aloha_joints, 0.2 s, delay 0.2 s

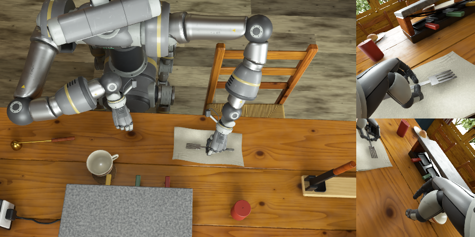R joints 116 17 -85 132 54 -97 87, 511 73 132, -8 -3 -100, 91 40 -9, 16, tips 13 20 104, 13 59 105, 5 37 62, -8 33 55, -18 34 49. L joints 19 110 -30 117 30 2 88, 555 381 16, -2 -34 -94, -100 5 0, 0, tips 14 -29 91, 16 -44 92, 5 -38 54, -8 -35 49, -18 -34 44. Torso joints 114. Camera 1044 248 1384, -41 1 -91, -3 100 2
[0.325, 1.925, -0.520, 2.039, 0.528, 0.033, 1.537, 0.00, 0.014, -0.029, 0.091, 0.016, -0.044, 0.092, 0.005, -0.038, 0.054, -0.008, -0.035, 0.049, -0.018, -0.034, 0.044, 2.032, 0.288, -1.476, 2.303, 0.938, -1.693, 1.519, 0.20, 0.013, 0.020, 0.104, 0.013, 0.059, 0.105, 0.005, 0.037, 0.062, -0.008, 0.033, 0.055, -0.018, 0.034, 0.049, 0.114]

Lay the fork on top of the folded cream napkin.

[0.286, 1.884, -0.488, 2.020, 0.514, 0.016, 1.521, 0.00, 0.015, -0.033, 0.088, 0.017, -0.040, 0.089, 0.005, -0.038, 0.054, -0.008, -0.035, 0.049, -0.018, -0.034, 0.044, 2.032, 0.289, -1.476, 2.304, 0.938, -1.692, 1.519, 0.20, 0.013, 0.020, 0.104, 0.012, 0.059, 0.105, 0.005, 0.037, 0.063, -0.008, 0.033, 0.055, -0.018, 0.034, 0.048, 0.114]
